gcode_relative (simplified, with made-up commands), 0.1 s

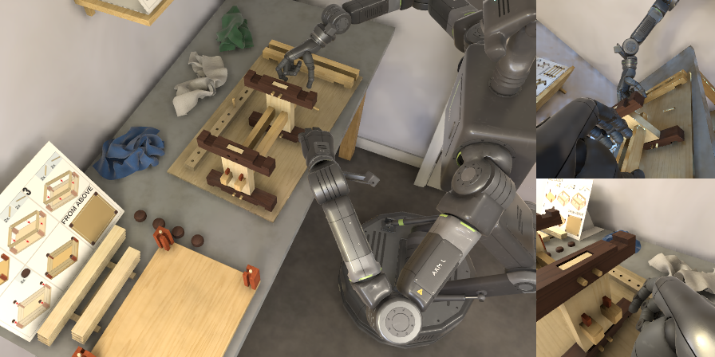R 514 -187 163, -6 60 -80, 99 16 4, 41, tips 15 4 124, 16 77 108, 6 44 74, -10 41 66, -21 40 59. L 387 136 262, 24 -37 -90, -18 89 -42, 41, tips 15 -19 125, 21 -74 126, 5 -75 126, -13 -75 121, -27 -77 110. Base. Camera 296 849 1223, 17 -53 -83, -97 -25 -3

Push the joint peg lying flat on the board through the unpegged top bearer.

T1 G91 G1 X-3.1 Y-5.8 Z-12.3 A-1.0 B-0.5 C5.7 S26.2
T1 M100 (thumb) 0.2 3.9 -5.7
T1 M100 (index) 0.4 -3.7 0.2
T2 G91 G1 X0.0 Y-0.3 Z0.1 A0.0 B0.0 C0.0 S40.5
